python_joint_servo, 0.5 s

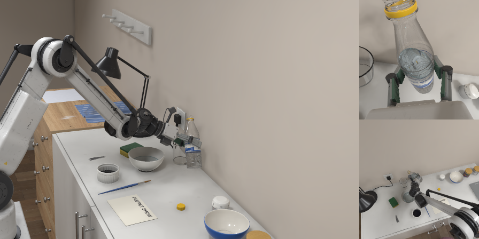R joints -22 35 137 -52 46 24, 835 178 136, 86 -26 -44, 3 -84 55, 56. Torso joints 258. Camera -18 -1390 925, 41 84 -36, 91 -42 6
arm.servo_j([-0.389, 0.615, 2.394, -0.908, 0.798, 0.419])
arm.gripper.move(0.056)
torso.move(0.258)

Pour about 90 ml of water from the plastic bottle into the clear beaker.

arm.servo_j([-0.438, 0.708, 2.429, -1.104, 0.950, 0.222])
arm.gripper.move(0.051)
